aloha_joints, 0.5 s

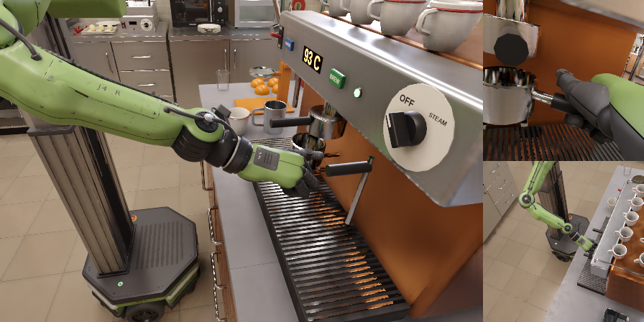R joints -26 67 92 -12 100, 469 -508 139, 47 19 -86, 79 -52 31, 0, tips 58 99 78, 22 46 78, 5 54 82, -12 46 68. Torso joints 851. Camera 284 -879 488, 16 79 -59, 98 -19 2
[-0.462, 1.174, 1.599, -0.202, 1.738, 0.00, 0.058, 0.099, 0.078, 0.022, 0.046, 0.078, 0.005, 0.054, 0.082, -0.012, 0.046, 0.068, 0.851]

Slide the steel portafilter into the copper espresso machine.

[-0.332, 1.005, 1.678, -0.506, 1.647, 0.00, 0.058, 0.099, 0.078, 0.022, 0.047, 0.077, 0.005, 0.054, 0.082, -0.012, 0.046, 0.068, 0.851]
